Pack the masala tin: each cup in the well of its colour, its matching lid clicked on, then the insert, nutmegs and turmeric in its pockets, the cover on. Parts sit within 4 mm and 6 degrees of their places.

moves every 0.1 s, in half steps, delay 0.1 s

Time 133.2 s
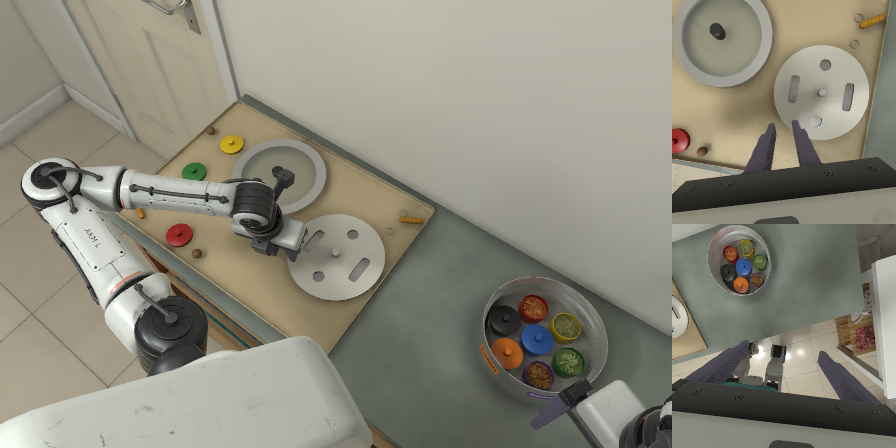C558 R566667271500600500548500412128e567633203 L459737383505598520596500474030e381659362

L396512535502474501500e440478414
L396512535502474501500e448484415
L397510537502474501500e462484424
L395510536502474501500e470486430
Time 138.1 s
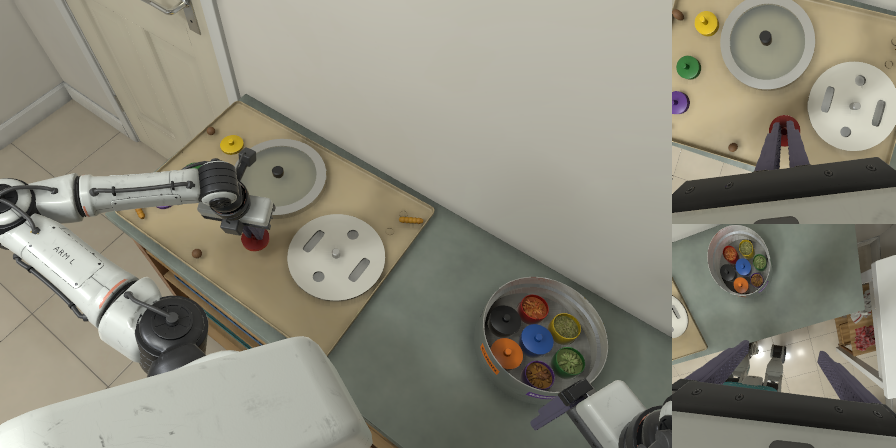C558 R566667271500600500548500412128e567633203 L457732389506597523596501473012e378656358

L606494472501526498500
L608492473501526498500
L605492474500526500500
L605492474498528499500
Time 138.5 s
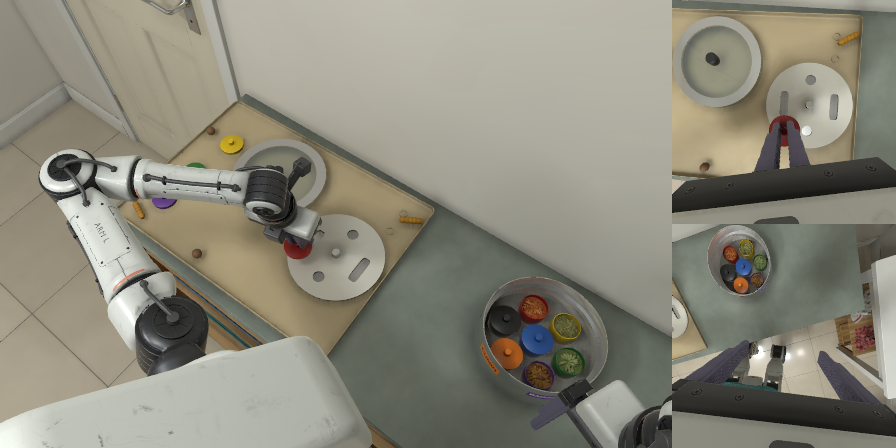C558 R566667271500600500548500412128e567633203 L478730384510597522590501457012e397663376

L605492474499528497500
L606492472501526498500
L608490473501526498500
L608490473500528500500
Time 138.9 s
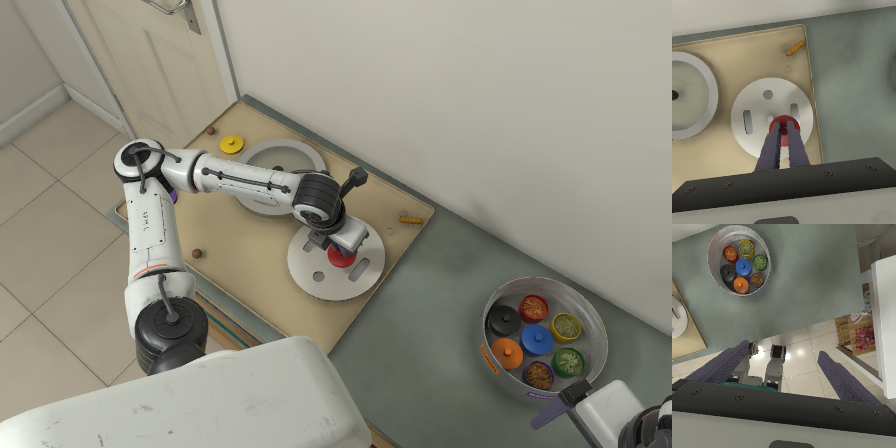C558 R566667271500600500548500412128e567633203 L501728378514597519579500439012e420671386

L606492472500528500500
L605492474501526498500e604512506
L605492474501526498500
L606490472501526498500
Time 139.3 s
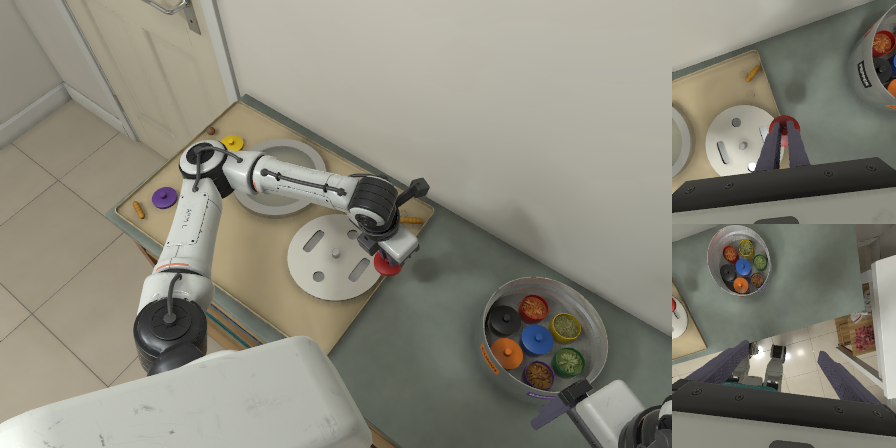C558 R566667271500600500548500412128e567633203 L525727373517597515565500424012e444675388

L604492472501526498500
L604492472501528498500
L605492474501528498500
L605492474501528496500
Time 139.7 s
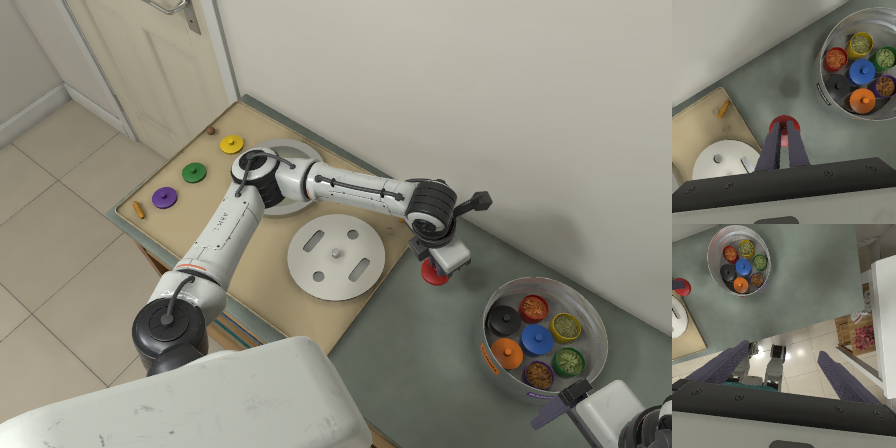C558 R566667271500600500548500412128e567633203 L548725367519597511548500412012e466676383

L604492472501528496500
L606492472501530498500e580486457
L603494474501534498500e577484451
L596496477501534498500e570484449
